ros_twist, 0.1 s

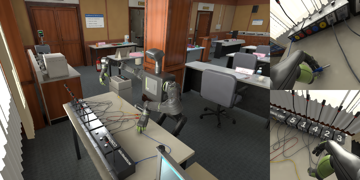R 383 -341 1078, -34 36 -87, 93 0 -37, 44, tips 15 17 124, 24 76 125, 7 77 125, -10 41 66, -21 39 60. L 367 200 821, 1 -2 -100, -88 -47 0, 7, tips 15 -35 125, 23 -58 126, 6 -58 125, -10 -40 60, -21 -40 54. Base. Camera 983 1023 1642, -52 -75 -40, -82 57 0

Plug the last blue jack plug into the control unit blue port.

right_twist: {linear: {x: 0.000, y: 0.000, z: 0.000}, angular: {x: 0.00, y: 0.00, z: 0.00}}
right_gripper: {position: 0.045}
right_thumb: {thumb_x: 0.000, thumb_y: 0.000, thumb_z: 0.000}
right_index: {index_x: 0.000, index_y: 0.000, index_z: 0.000}
right_middle: {middle_x: 0.000, middle_y: 0.000, middle_z: 0.000}
right_ring: {ring_x: 0.000, ring_y: 0.000, ring_z: 0.000}
right_little: {little_x: 0.000, little_y: 0.000, little_z: 0.000}
left_twist: {linear: {x: 0.058, y: 0.016, z: 0.117}, angular: {x: 0.00, y: -0.01, z: 1.09}}
left_gripper: {position: 0.000}
left_thumb: {thumb_x: -0.010, thumb_y: 0.029, thumb_z: 0.010}
left_index: {index_x: 0.007, index_y: -0.017, index_z: 0.016}
left_middle: {middle_x: 0.004, middle_y: -0.026, middle_z: 0.013}
left_ring: {ring_x: 0.001, ring_y: 0.000, ring_z: -0.014}
left_little: {little_x: -0.004, little_y: -0.008, little_z: -0.010}
cmd_vel: {linear: {x: 0.000, y: 0.000}, angular: {z: 0.00}}
